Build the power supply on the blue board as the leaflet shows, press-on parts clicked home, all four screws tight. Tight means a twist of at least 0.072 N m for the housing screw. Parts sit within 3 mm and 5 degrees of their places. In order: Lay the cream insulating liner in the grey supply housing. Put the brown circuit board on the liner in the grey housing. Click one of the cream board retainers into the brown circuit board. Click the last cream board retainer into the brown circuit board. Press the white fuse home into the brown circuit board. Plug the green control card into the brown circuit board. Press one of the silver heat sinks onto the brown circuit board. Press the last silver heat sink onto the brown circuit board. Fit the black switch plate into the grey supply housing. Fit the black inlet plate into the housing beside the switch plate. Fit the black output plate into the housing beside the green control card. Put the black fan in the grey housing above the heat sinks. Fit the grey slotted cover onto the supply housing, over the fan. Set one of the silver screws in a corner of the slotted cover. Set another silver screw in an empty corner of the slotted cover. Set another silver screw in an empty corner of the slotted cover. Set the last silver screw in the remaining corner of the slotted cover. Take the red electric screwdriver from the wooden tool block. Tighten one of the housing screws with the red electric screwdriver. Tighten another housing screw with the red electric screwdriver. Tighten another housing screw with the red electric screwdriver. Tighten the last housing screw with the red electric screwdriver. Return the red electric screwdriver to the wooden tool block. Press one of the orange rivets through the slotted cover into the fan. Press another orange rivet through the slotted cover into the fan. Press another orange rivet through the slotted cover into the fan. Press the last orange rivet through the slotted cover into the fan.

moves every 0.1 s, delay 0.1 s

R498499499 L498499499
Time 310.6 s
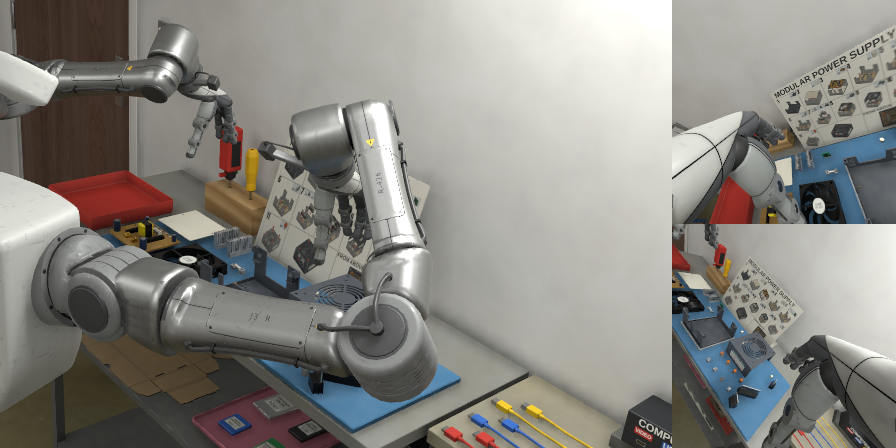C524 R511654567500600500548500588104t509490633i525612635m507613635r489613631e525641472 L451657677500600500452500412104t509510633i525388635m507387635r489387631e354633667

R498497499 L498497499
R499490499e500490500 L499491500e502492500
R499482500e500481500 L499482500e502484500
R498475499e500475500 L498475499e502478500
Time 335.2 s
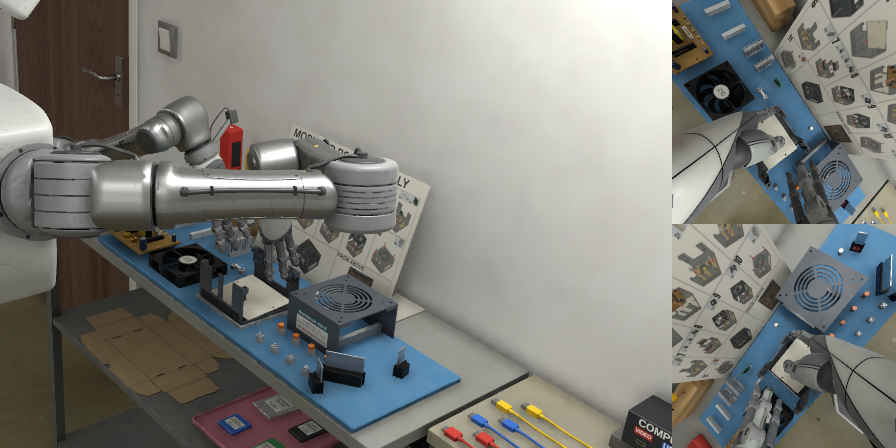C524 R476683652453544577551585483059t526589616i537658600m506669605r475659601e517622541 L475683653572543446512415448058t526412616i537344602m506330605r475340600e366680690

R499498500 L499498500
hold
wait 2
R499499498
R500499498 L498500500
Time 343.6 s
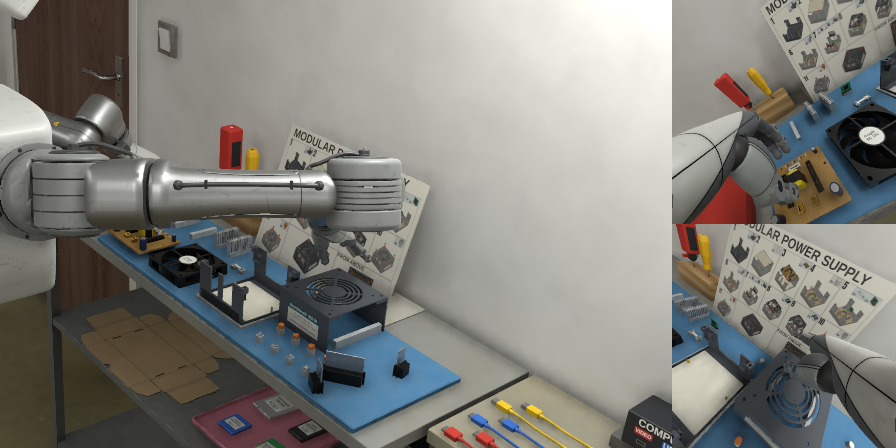C524 R507702634479598505556508582059t526589616i537658600m506669605r475660601e517618531 L413707711501600497427499432045t514480634i525419635m507418636r489456572e305646701

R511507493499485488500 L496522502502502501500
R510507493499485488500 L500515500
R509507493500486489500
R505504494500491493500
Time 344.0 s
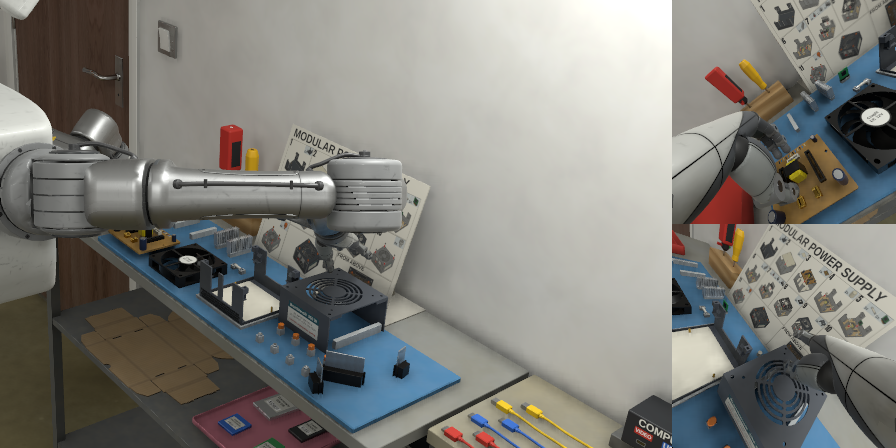C524 R512706632496600500537501593059t526589616i537658600m506669605r475660601e517618530 L411714712500600500425500434045t514480634i525419635m507418636r489456572e303649699

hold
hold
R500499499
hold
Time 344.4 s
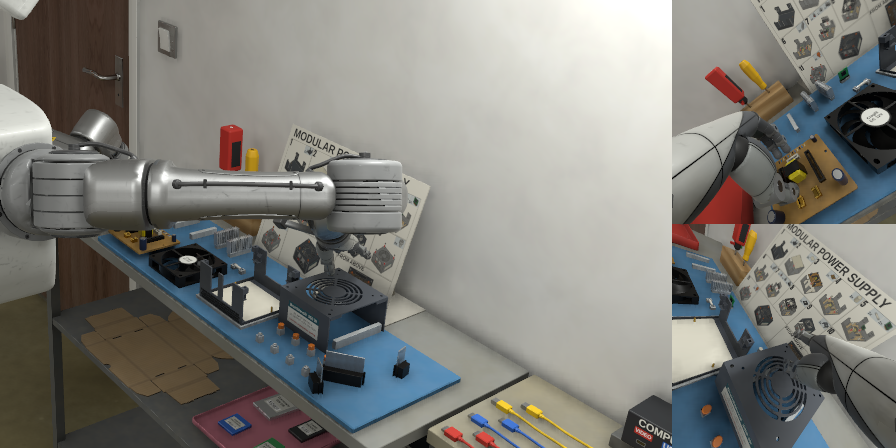C524 R513707631500600500532500595059t526589616i537658600m506669605r475660601e517618529 L411714712500600500425500434045t514480634i525419635m507418636r489456572e303649699

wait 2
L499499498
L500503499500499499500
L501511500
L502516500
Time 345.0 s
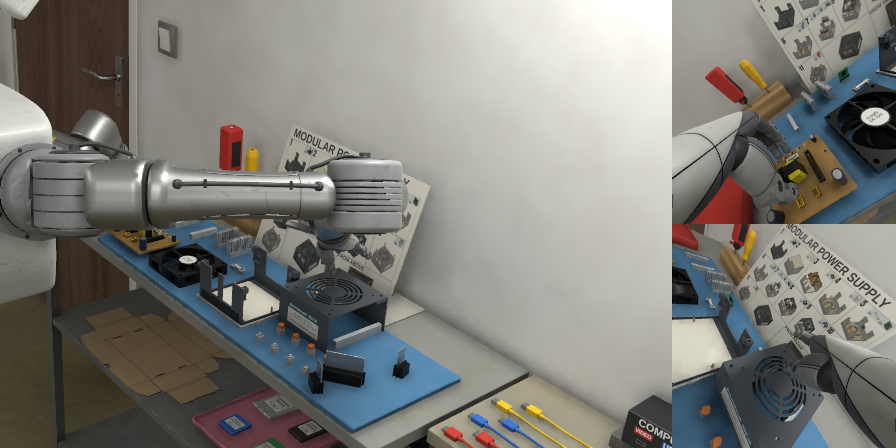C524 R514707631500600500532500595059t526589616i537658600m506669605r475660601e517618529 L411715712500600500425500434045t514480634i525419635m507418636r489456572e303650699

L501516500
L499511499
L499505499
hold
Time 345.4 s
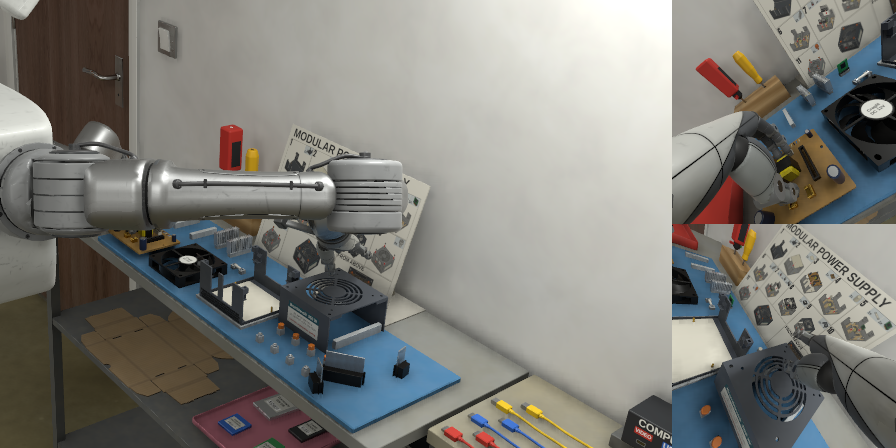C524 R514707631500600500532500595059t526589616i537658600m506669605r475660601e517618529 L412721712500600500425500434045t514480634i525419635m507418636r489456572e304654698

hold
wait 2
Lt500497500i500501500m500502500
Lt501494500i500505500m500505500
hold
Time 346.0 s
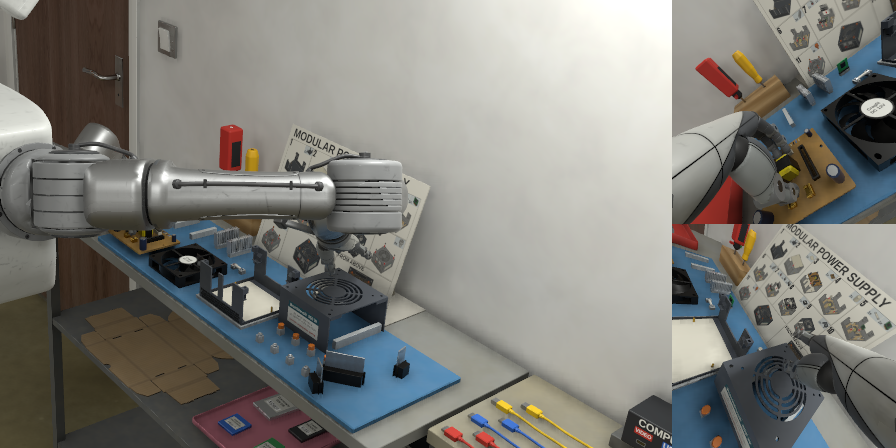C524 R514707631500600500532500595059t526589616i537658600m506669605r475660601e517618529 L412721712501600500425500434044t514479634i525419635m507419635r489456572e304655698

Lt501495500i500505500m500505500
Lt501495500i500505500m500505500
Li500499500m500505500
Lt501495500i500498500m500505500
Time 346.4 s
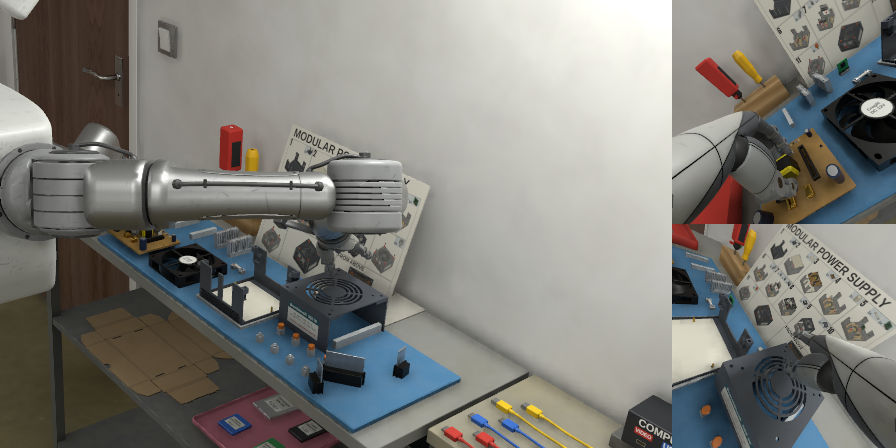C524 R514707631500600500532500595059t526589616i537658600m506669605r475660601e517618529 L412721712501600500425500433031t515473634i525424635m507425635r489456572e304655698

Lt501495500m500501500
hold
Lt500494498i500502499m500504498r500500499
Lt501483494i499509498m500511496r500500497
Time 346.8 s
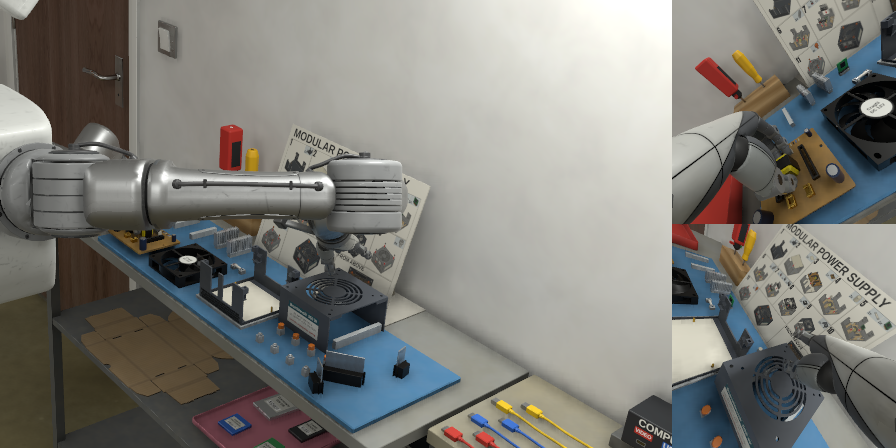C524 R514707631500600500532500595059t526589616i537658600m506669605r475660601e517618529 L412721712500600500425500434027t515469635i525424635m507427636r489456572e304655698

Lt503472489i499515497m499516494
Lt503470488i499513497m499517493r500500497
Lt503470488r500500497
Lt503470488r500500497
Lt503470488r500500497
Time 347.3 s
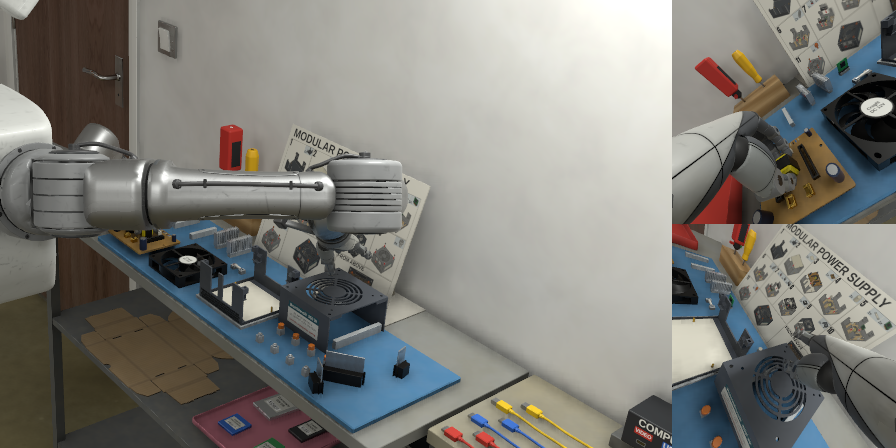C524 R514707631500600500532500595059t526589616i537658600m506669605r475660601e517618529 L412721712500600500425500434022t516467634i525429634m506429635r489456568e304655698

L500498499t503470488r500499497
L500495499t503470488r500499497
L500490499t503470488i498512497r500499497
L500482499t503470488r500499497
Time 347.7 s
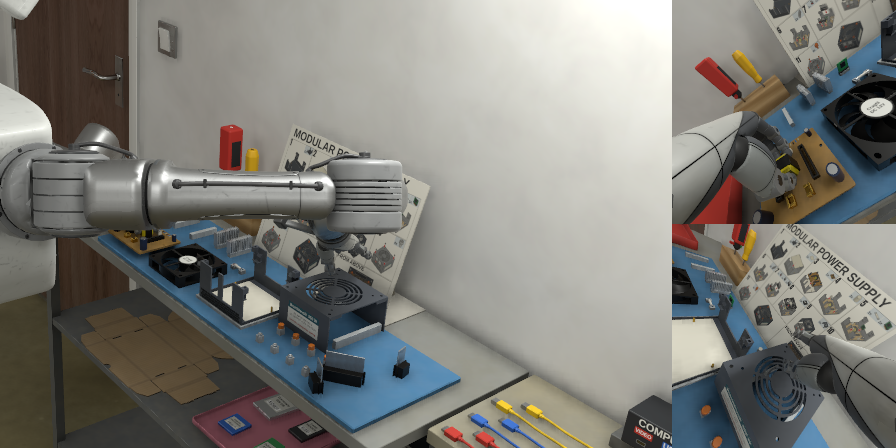C524 R514707631500600500532500595059t526589616i537658600m506669605r475660601e517618529 L412721712500600500425500434022t516467634i525428635m506429635r489456564e304655698

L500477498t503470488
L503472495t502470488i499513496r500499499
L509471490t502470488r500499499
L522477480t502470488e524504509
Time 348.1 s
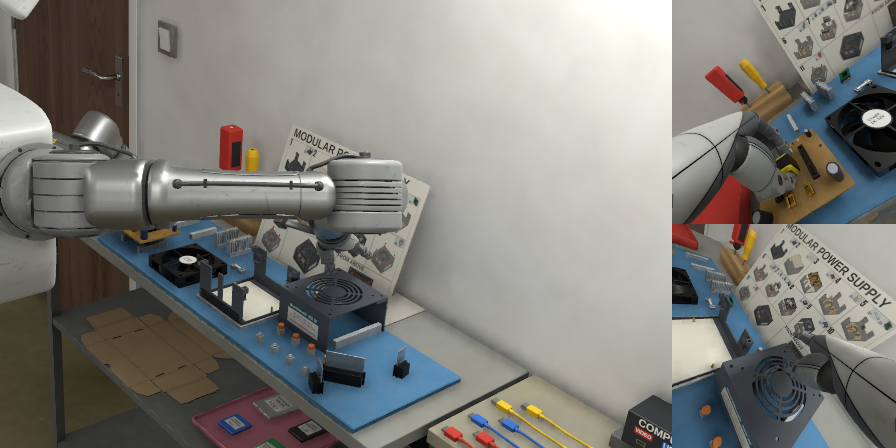C524 R514707631500600500532500595059t526589616i537658600m506669605r475660601e517618529 L412713712501600500425500433022t516467634i525428635m506429635r489454561e304650699

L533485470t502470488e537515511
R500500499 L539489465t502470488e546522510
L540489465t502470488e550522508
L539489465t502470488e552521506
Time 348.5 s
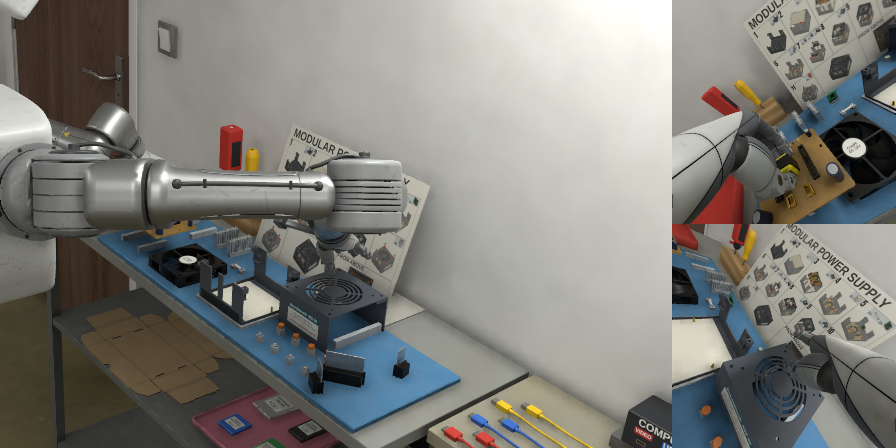C524 R514707631500600500532500595059t526589616i537658600m506669605r475660601e517618529 L424706701500600500425500433022t516467634i525428635m506429635r489454560e316654702

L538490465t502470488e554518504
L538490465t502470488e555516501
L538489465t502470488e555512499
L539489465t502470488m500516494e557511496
